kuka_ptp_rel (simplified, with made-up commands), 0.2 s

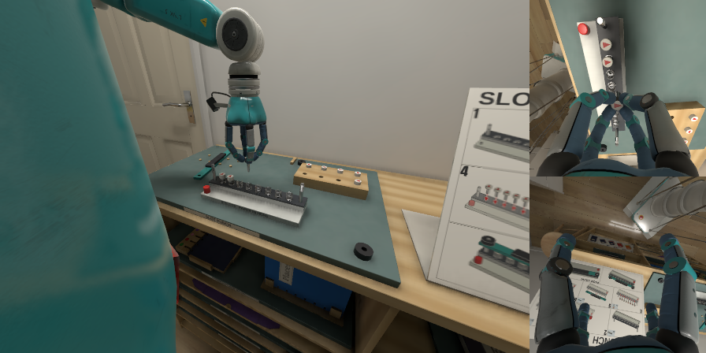R joints 127 60 -104 112 -55 75 155, 383 -167 318, 0 0 -100, 0 100 0, 126, tips 0 -73 123, 72 0 123, 0 72 123, -72 0 123. L joints 60 99 -73 131 -91 69 118, 312 405 124, 0 1 -100, 33 94 1, 11, tips 0 12 123, 13 0 122, 0 -13 123, -12 0 122. Torso joints 490. Base. Head 55 28. Camera 128 75 272, 51 72 -47, 82 -57 0

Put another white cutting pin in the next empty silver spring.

R: PTP_REL {A1 -0.07, A2 -0.11, A3 -0.01, A4 -0.20, A5 0.02, A6 0.04, A7 -0.11}
L: PTP_REL {A1 -2.79, A2 1.85, A3 -1.23, A4 1.08, A5 -1.87, A6 -3.34, A7 1.93}
L: GRIP(0.0)
